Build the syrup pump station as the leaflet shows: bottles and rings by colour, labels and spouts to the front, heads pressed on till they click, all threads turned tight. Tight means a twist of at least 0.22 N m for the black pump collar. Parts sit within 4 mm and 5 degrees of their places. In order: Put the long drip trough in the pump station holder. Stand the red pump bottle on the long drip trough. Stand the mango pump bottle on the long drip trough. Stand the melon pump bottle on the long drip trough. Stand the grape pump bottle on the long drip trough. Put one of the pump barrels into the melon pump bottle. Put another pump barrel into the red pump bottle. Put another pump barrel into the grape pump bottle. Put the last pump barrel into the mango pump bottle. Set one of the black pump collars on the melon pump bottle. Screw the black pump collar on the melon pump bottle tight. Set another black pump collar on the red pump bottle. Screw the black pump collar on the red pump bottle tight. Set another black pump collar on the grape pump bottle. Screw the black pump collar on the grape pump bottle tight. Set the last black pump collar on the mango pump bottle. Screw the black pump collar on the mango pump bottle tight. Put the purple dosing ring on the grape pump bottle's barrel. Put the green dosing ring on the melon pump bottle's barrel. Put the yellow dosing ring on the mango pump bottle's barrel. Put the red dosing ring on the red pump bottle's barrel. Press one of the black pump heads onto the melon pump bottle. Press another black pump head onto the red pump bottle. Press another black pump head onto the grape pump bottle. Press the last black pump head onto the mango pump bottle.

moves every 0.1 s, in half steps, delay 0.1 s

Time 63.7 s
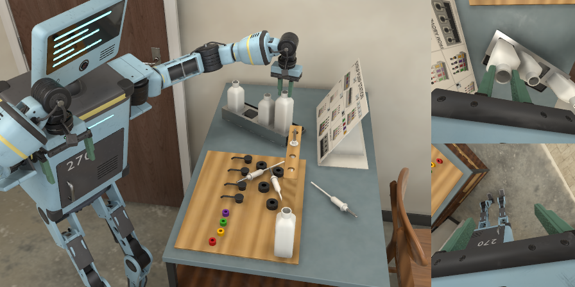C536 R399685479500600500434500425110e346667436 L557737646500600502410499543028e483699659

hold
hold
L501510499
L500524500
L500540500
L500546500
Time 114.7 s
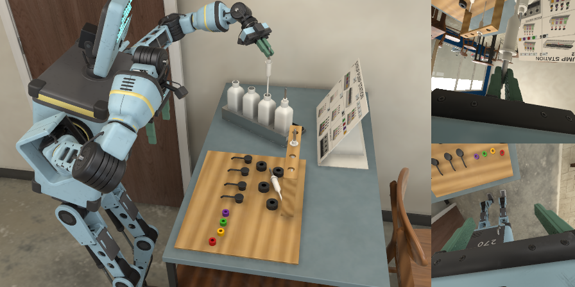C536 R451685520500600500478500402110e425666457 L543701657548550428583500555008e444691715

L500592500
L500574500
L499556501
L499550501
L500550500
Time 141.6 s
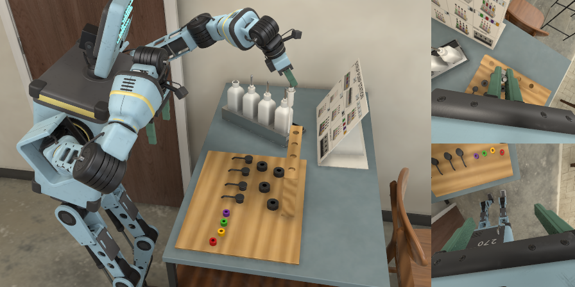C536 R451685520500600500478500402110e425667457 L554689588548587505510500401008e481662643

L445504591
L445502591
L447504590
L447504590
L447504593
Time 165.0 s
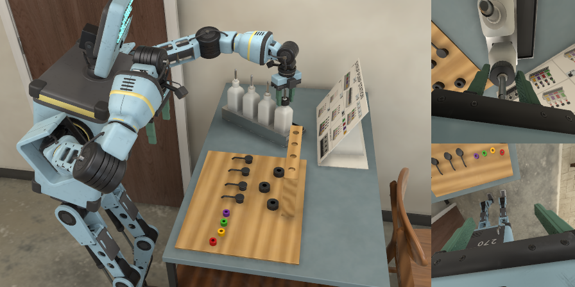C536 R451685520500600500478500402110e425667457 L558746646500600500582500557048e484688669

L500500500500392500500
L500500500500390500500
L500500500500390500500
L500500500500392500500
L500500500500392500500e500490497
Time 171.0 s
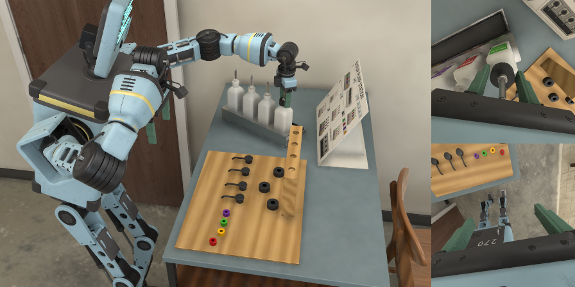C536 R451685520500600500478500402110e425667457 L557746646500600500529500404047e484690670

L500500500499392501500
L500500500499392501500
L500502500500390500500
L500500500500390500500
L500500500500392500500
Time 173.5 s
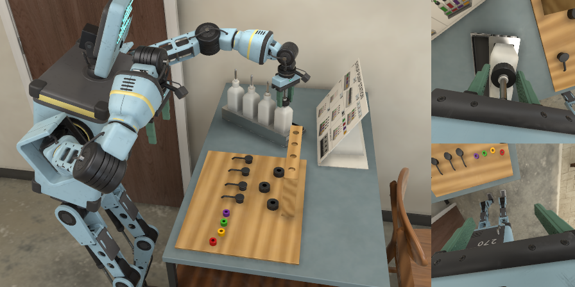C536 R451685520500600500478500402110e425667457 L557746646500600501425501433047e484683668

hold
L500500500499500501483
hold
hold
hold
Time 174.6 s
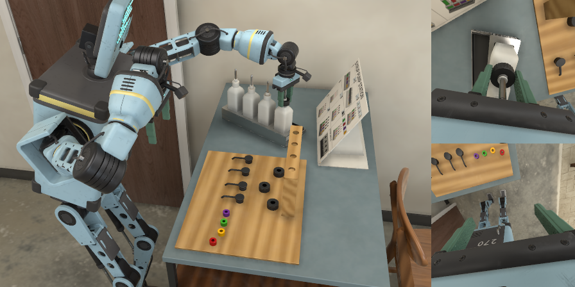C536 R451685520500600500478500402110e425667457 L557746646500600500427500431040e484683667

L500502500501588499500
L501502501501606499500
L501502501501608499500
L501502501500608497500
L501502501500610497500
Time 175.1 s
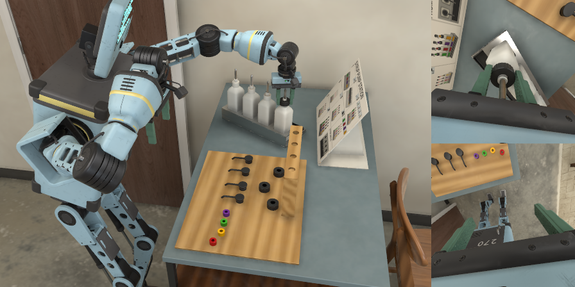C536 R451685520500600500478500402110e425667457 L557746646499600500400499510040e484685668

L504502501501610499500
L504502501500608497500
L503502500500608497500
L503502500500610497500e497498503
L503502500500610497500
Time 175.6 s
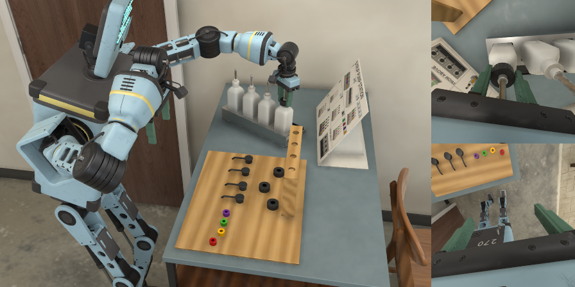C536 R451685520500600500478500402110e425667457 L557747646500600500458500591040e484687669

L503502500499608499500
L501502499499608499500
L501502499499610499500
L501502499499610499500
L501502499499610499500
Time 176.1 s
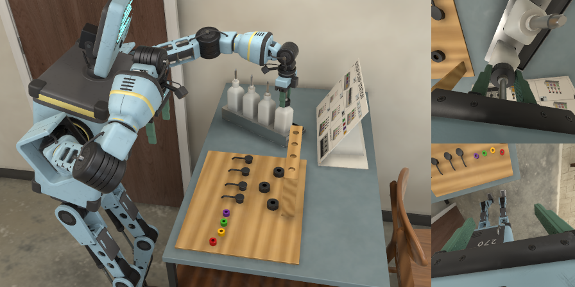C536 R451685520500600500478500402110e425667457 L557747646500600500558500582040e484688669

L503502500500610497500
L503502500500608497500
L503502500499608499500
L503502500500608497500e501496501
L501502499500610497500
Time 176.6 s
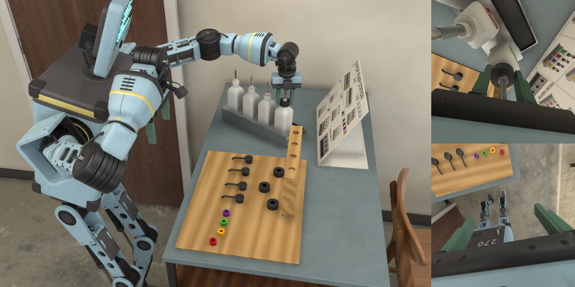C536 R451684520500600500478500402110e425667457 L557747646499600500600501491040e484690669

L503502500500610497500
L503502500500610497500
L503502500500608497500
L503502500499608499500
L503500500499602499510
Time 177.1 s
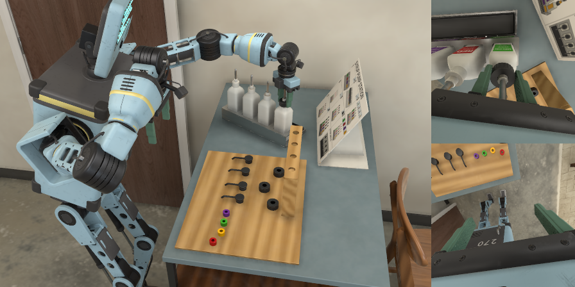C536 R451684520500600500478500402110e425667457 L557747646499600500543500410040e484690669

L501500499500564497508
hold
L500500500500502500500
L500500500500492500500
L500500500500454500500
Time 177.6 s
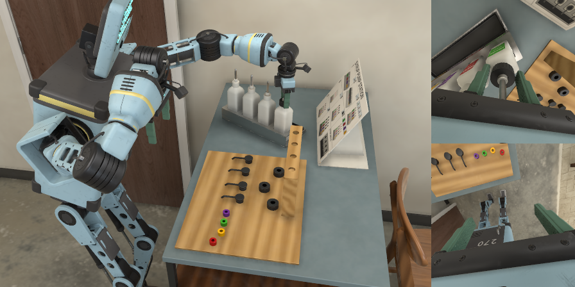C536 R451684520500600500478500402110e425667457 L558747646500600500506500400048e484691670

L500500500500412500500
L500500500500394500500
L500500500500392500500e500490497
L500500500500392500500
L500500500500390500500
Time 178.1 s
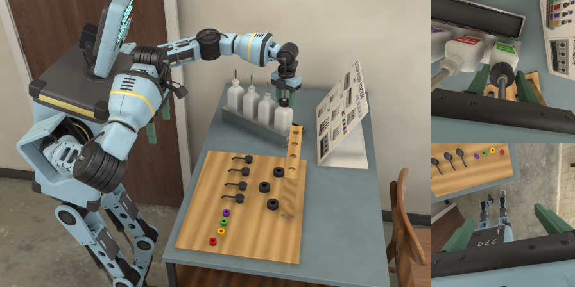C536 R451684520500600500478500402110e425667457 L558747646500600500580500440048e484690670

L500504500499390501500
L500500500499392501500
L500500500500392500500
L500500500500392500500
L500500500500390500500
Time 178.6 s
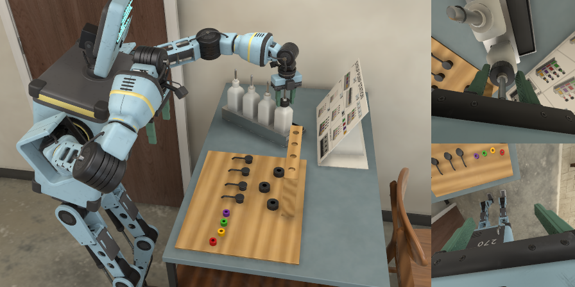C536 R451685520500600500478500402110e425667457 L558747646500600500592500538048e484689669

L500500500500390500500e500490500
L500500500500392500500
L500498500500392500500
L500498500500390500500
L500500500500398500500
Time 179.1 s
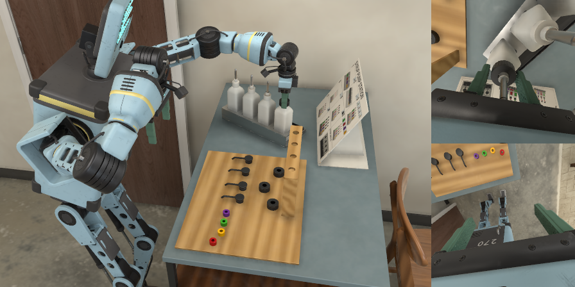C536 R451684520500600500478500402110e425667457 L558747646500600500513500599048e484688669

L500502500500438500500
L500500500500478500500
hold
L500500500500500500483
hold
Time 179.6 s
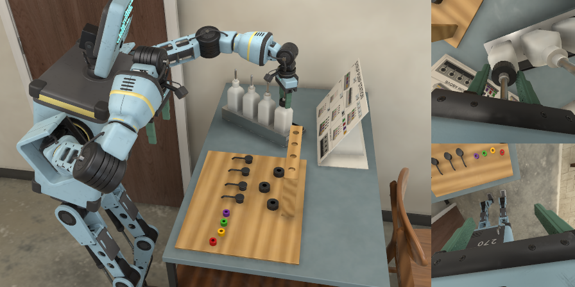C536 R451685520500600500478500402110e425667457 L558747646500600500475500597047e484687669

hold
hold
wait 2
L500500500500540500500
L500500500500580500500
L500500500500594500500
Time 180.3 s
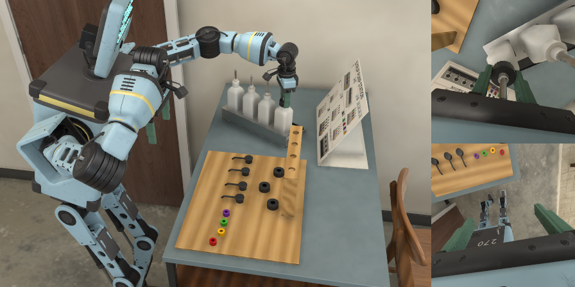C536 R451685520500600500478500402110e425667457 L557747646500600500496500600040e484687669

L501500501500594500500e500498497
L501500501500592500500
L501500501501592499500
L501500501501594499500
L500500503501594499500
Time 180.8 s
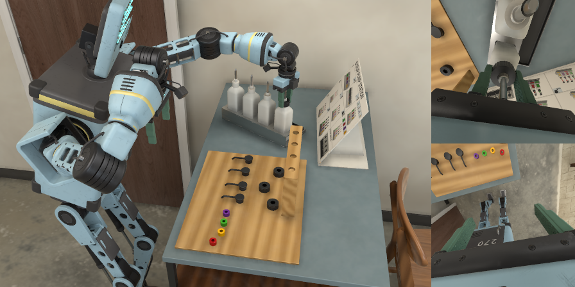C536 R451685520500600500478500402110e425667457 L557747646499600499575501566040e484688669

L501500501500592497500
L501500501500594497500
L501500501501594499500
L503500500501594499500
L501500499501594499500
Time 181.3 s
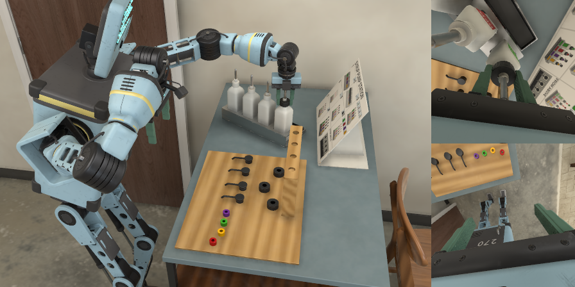C536 R451685520500600500478500402110e425667457 L557747646499600500598501483039e484690669

L501500499500586497500
L503500500500556497500
hold
L501500499
hold
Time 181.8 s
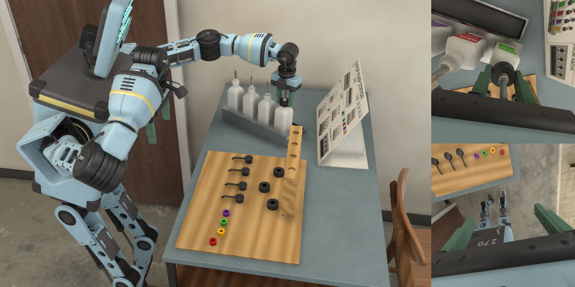C536 R451685520500600500478500402110e425667457 L557747646500600500578501438040e484690669

hold
L501500499499494499500
L501500499499488499510
hold
hold
L500500500500498500500
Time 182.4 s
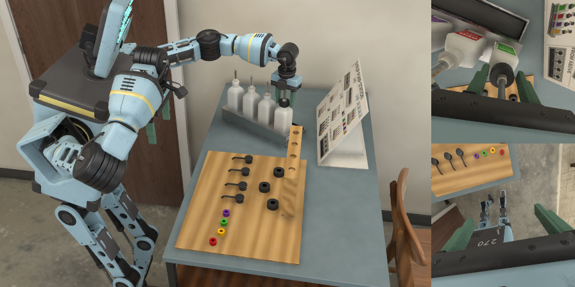C536 R451685520500600500478500402110e425667457 L558747646500600500582500442050e484690670

L500498500
L500486500
L500466500
L499438499e498466493
L499418499e497454486
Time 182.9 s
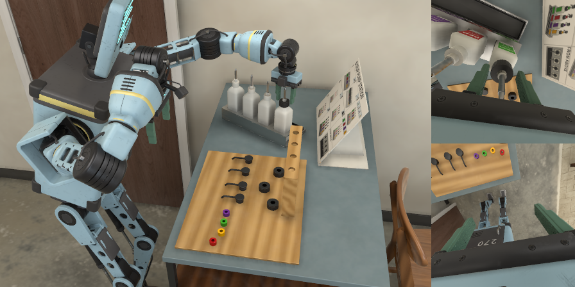C536 R451685520500600500478500402110e425667457 L558742646500600500582500443050e484689669

L499420499500502500500e497462486
L494438495501502499510
L485476478506506497500
L476506461508510494500
L470536447512514492500
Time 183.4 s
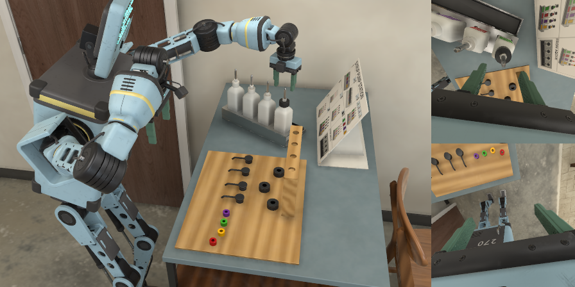C536 R451684520500600500478500402110e425667457 L555727642502600503580500440060e482680668

L466552436515516490500
L469562430515516487500
L473562429512518487500
L476562429512518487500
L477562427512516487500
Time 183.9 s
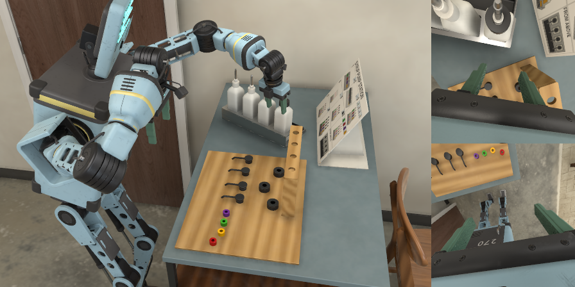C536 R451685520500600500478500402110e425667457 L546742625515598514569500428060e482682671

L477562427514518485500
L476562429514518485500e515510457
L471564432511518485500e515512454
L472564433509518484500
L480566430509516484500
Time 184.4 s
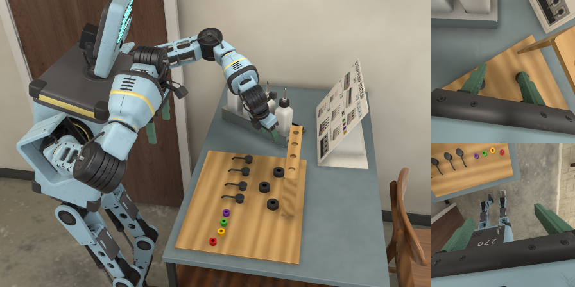C536 R451684520500600500478500402110e425667457 L539760605532592522556500417060e486685660

L494562427509516484500
L516556427508514486500
L531550434507512490500
L531540458504508493500
L522530482
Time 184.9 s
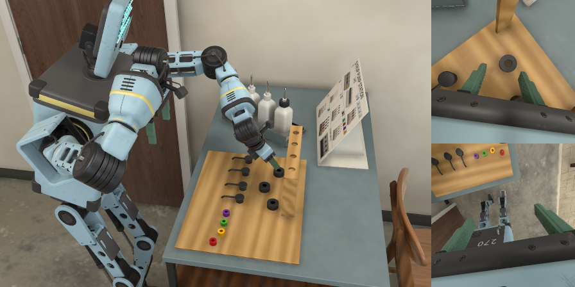C536 R451685520500600500478500402110e425667457 L541776586546586523545500411060e489695641

L513516498
hold
hold
hold
L506508505
L510518510500502500500
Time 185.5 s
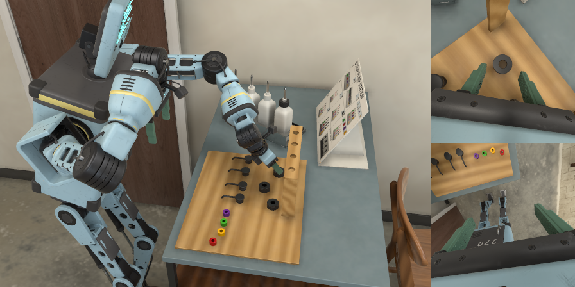C536 R451685520500600500478500402110e425667457 L543779585547585523544500410060e489698637

L516528512
L519534512
L516530509
L512522505
L506510503
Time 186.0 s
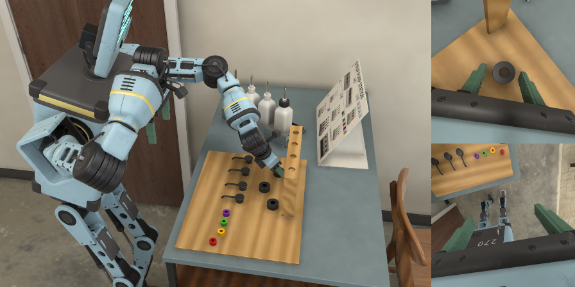C536 R451685520500600500478500402110e425667457 L547786588547585522544500410060e489703637

hold
hold
L500500500500500500471
hold
hold
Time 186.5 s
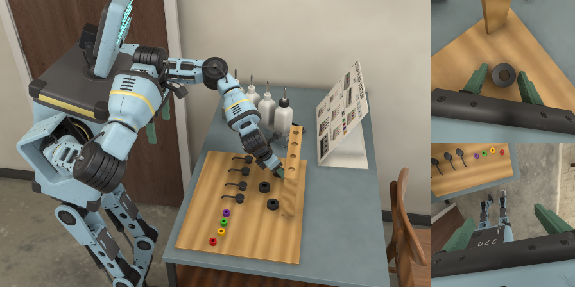C536 R451685520500600500478500402110e425667457 L548787589547585522543500410049e489704637

hold
hold
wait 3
L493486496
L484470494
L474454511501496499500
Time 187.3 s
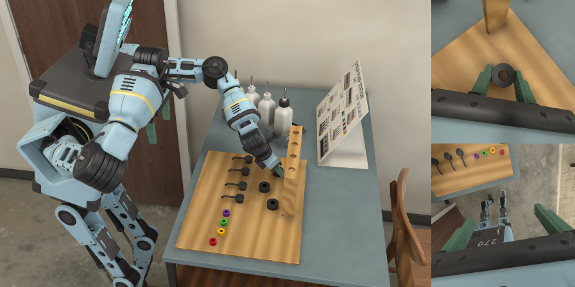C536 R451685520500600500478500402110e425667457 L547785588547585522543500410040e489703637

L464444532501494499500
L464438557501490499500
L467438573501486499500
L482434579503484500500e485448566
L493426575501484501500
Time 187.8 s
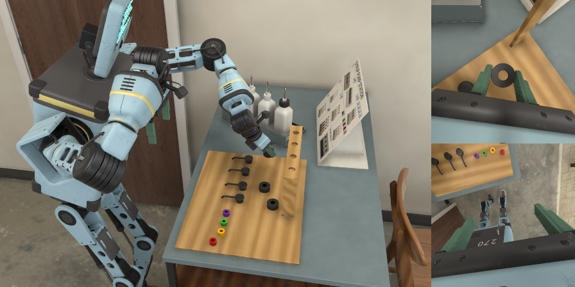C536 R451685520500600500478500402110e425667457 L538769601547584527551499414040e489692650

L501422572500484503500
L504424572499484501500
L506424573500484500500
L504426575501484501500
L501426575501482501500
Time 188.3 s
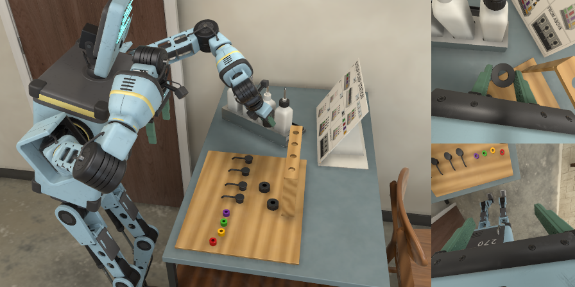C536 R451685520500600500478500402110e425667457 L539748621541585533563500422040e483680667

L500424574500484500500
L501424572500484500500e468466541
L500426574500484500500
L501432578500482500500
L506440582500482500500
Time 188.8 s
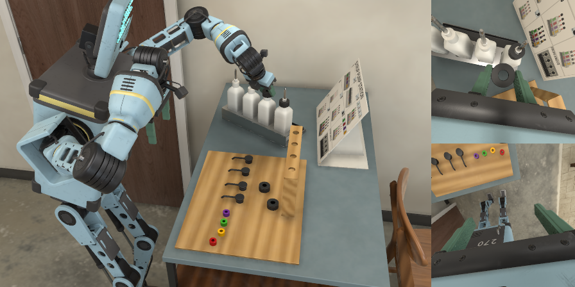C536 R451685520500600500478500402110e425667457 L540727642536585539574500433040e474672680

L506458585500484503500
L507476580500484503500
L505500556500488500500
L504516528
L502514510
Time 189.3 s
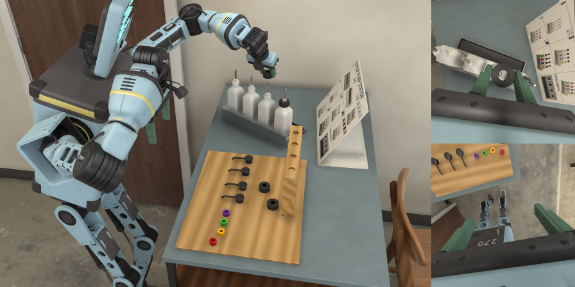C536 R451685520500600500478500402110e425667457 L542721661529586543583500444040e469672689

hold
hold
hold
L500510500
L500522497501500499500
L500536497501500496500
